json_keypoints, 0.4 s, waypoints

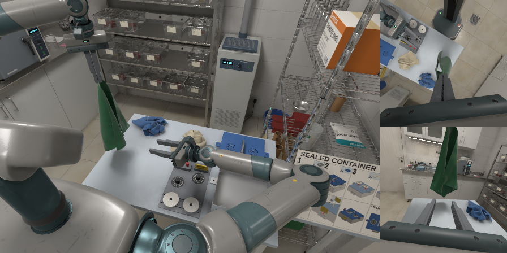R 525 18 206, 17 95 -26, 98 -18 0, 50. L 554 239 490, 0 1 -100, -63 78 0, 2. Base. Camera -52 -285 912, 71 19 -68, 27 -96 2
{"right": {"points": [504.7, -95.5, 237.4, 491.1, 24.6, 205.8, 559.6, 12.1, 205.7]}, "left": {"points": [553.5, 238.8, 609.9, 546.7, 248.0, 489.9, 560.4, 230.9, 489.8]}, "base": [0.0, 0.0, 0.000]}

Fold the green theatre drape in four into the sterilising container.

{"right": {"points": [498.5, -85.6, 239.5, 488.3, 34.5, 206.5, 556.5, 20.0, 206.3]}, "left": {"points": [553.8, 242.4, 610.6, 544.7, 250.2, 490.7, 562.6, 236.0, 490.6]}, "base": [0.0, -0.2, 0.000]}
